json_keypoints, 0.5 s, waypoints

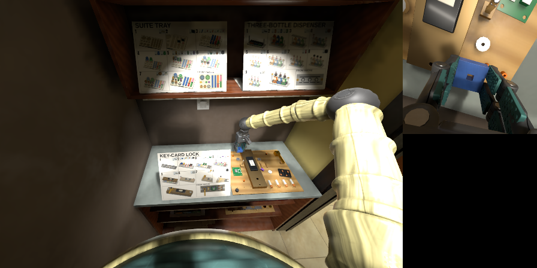R 827 -326 93, 0 0 -100, -8 100 0, 43. Base. Camera 135 -5 844, 76 -3 -65, -5 -100 0
{"arm": {"points": [827.2, -325.8, 213.3, 829.7, -357.8, 93.4, 824.6, -294.6, 93.1]}, "base": [0.0, 0.0, 0.000]}

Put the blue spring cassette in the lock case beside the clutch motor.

{"arm": {"points": [841.5, -126.5, 216.4, 858.3, -148.0, 96.4, 824.9, -105.2, 96.4]}, "base": [0.2, 0.0, 0.000]}
